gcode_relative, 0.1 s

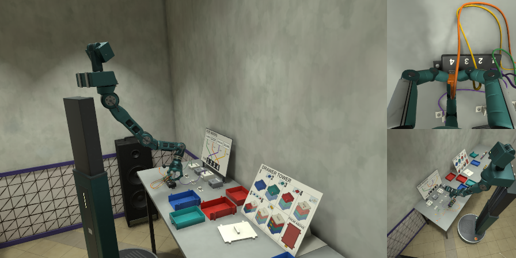R 390 -176 40, -11 20 -97, 81 58 3, 10, tips 0 -15 137, 15 8 138, -6 4 134. Base. Camera -775 -1511 825, 71 67 -23, 68 -73 -6

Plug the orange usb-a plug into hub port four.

G91 G1 X-1.9 Y0.5 Z-0.1 A-0.3 B-1.1 C0.0 S0.0
